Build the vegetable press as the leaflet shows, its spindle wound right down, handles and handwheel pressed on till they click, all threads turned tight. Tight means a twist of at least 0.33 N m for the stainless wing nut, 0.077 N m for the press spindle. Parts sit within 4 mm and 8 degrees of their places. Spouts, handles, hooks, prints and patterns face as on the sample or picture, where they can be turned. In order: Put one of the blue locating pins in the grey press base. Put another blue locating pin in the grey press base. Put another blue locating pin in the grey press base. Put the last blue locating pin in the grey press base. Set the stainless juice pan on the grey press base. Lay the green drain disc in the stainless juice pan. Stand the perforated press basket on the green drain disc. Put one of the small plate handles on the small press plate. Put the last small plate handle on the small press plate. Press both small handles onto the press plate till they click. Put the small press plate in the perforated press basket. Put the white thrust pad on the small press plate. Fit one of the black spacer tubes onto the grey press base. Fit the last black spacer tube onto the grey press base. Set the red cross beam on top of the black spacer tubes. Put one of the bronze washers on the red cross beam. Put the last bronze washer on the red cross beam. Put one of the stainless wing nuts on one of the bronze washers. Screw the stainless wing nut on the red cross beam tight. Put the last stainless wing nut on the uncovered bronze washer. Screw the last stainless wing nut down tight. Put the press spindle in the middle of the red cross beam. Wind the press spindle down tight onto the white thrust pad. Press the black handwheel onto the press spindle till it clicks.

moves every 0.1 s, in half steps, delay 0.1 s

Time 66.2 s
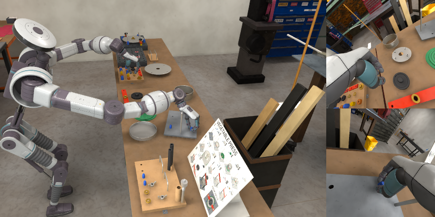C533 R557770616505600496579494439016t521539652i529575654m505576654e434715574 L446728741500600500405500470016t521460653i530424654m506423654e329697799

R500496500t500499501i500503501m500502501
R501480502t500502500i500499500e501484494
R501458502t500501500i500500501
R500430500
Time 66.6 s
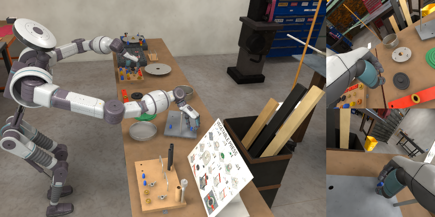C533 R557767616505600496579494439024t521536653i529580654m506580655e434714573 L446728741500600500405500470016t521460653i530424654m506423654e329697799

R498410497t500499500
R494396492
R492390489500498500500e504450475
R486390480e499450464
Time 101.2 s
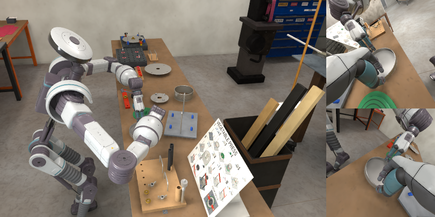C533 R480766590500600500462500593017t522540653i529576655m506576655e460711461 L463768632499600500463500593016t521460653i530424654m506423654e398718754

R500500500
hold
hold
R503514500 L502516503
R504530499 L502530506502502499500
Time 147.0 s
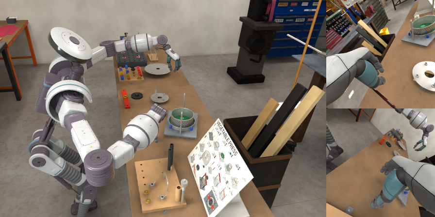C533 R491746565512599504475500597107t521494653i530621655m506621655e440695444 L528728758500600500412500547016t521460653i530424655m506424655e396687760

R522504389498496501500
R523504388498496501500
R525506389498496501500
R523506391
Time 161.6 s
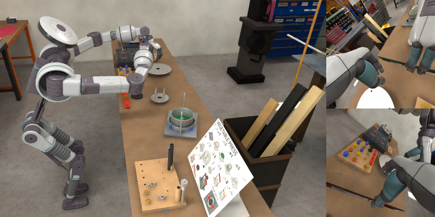C533 R469735779513599502492499600104t521496653i530619655m506619655e460703641 L490728817500600500411500546016t521460653i530424655m506424655e359687816

hold
hold
hold
hold
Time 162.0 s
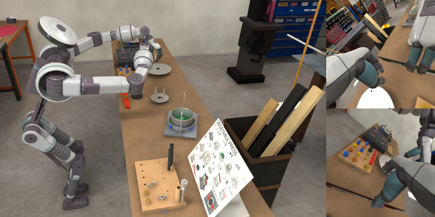C533 R469735779512599502492499600104t521496653i530619655m506619655e460703642 L490728816500600501411499546016t521460653i530424655m506424655e358687817

R506492491500510500500t500501500m500499500
R513486476501520502500t500504500i500496500m500496500
R521486463500530503500t500508500i500493500m500492500
R523496457500536503500t500510500i500490500m500490500
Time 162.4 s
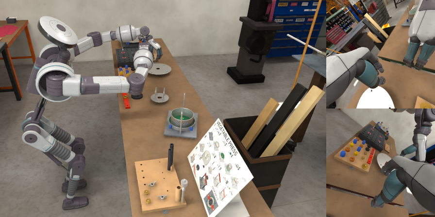C533 R471733776512599501502499600099t521498653i530617655m506617655e460702639 L490728817500600500411500546016t521460653i530424655m506424655e358687817

R525502455500538503500t500511500i500489500m500489500
R523506457500538503500t500511500i500489500m500489500
R523506457501538502500t500510500i500490500m500488500
R523506457501540502500t500510500i500490500m500490500e507496465
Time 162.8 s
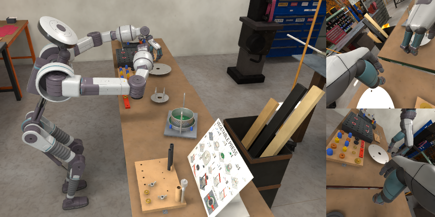C533 R476733767509600498529499596073t521511653i530604655m506604655e463702631 L490728816500600501411499546016t521460653i530424655m506424655e358687817

R526508454500540503500t500508500i500496500m500495500e506494467
R525506455500538503500t500502500i500496500m500497500
R525510455501538502500t500502500
R523512457501538502500t500500499
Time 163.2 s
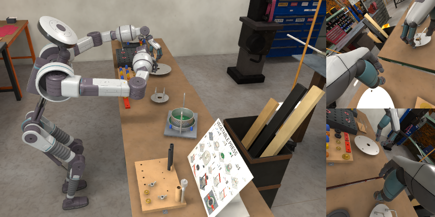C533 R481735757506600497555499583058t521519654i530597655m506596655e464702624 L490728816500600501411499546016t521460653i530424655m506424655e358687817

R525510455501538502500t500505499i500495499m500497499
R525510455501538502500t500501500i500499500m500499500
R524512454501538502500e502500479
R524512454501540502500i500502500m500501500
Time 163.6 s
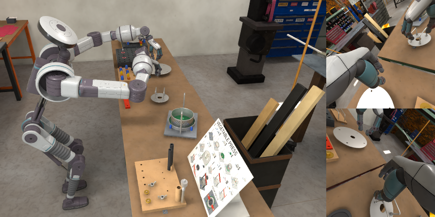C533 R486737748504600497576499565053t521521653i530594655m506594654e464704619 L490728816500600501411499546016t521460653i530424655m506424655e358687817

R525512455501540502500
R523514457501538502500
R525514455500538500500
R525514455500538500500
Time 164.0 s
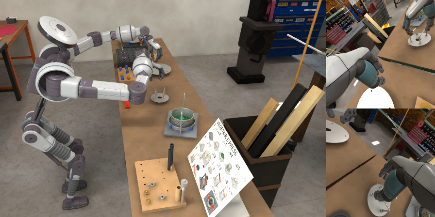C533 R492740739501600498591499540055t521520653i530595654m506595654e465705615 L490728817500600501411499546016t521460653i530424655m506424655e358687817

R525514455501538502500e501504487
R523516457501538502500
R524518454502540499500
R523522457502538499500
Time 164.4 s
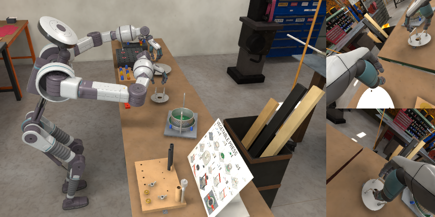C533 R497743730500600500599500513055t521520653i530595654m506595654e465707612 L490728816500600501411499546016t521460653i530424655m506424655e358687817

R519526464500530500500
R514526475500520500500
R506516488500512500500
hold
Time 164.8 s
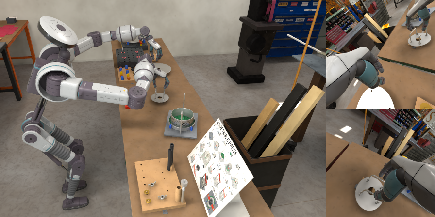C533 R501748723500600501600500493055t521520653i530595654m506595654e464711610 L490728816500600501411499546016t521460653i530424655m506424655e358687817

R498500501
hold
hold
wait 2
R499506496
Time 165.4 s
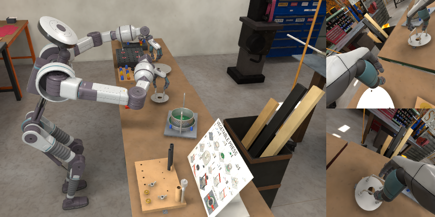C533 R501748723500600501600500492055t521520653i530595654m506595654e464712610 L490728816500600501411499546016t521460653i530424655m506424655e358687817

R497514490e500500490
R499518491
R499520496498500501500
R502536499499500506500
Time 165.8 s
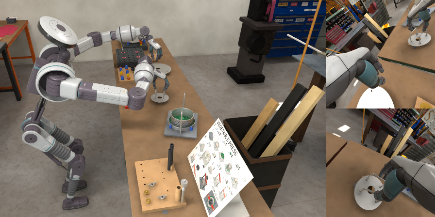C533 R501750721501600501600500492055t521520653i530595654m506594654e464712608 L490728816500600501411499546016t521460653i530424655m506424655e358687817

R502552499499500508500
R502558499501500512500t500501500
R502560499501500512500m499503505
R500562500
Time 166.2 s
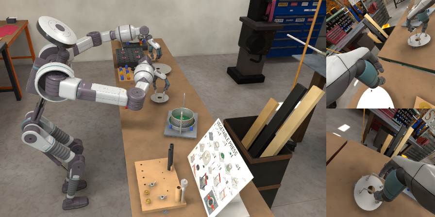C533 R501751721500600501600500493055t521519653i530595654m506594650e464713609 L489727816500600501411500546016t521460653i530424655m506424655e358687817

R497560500499500506500t501503500m499503507
R493560500497502492500i500501501
R488560501496502483500t501504500m499504507e497520495
R493562500497500490500m499504506
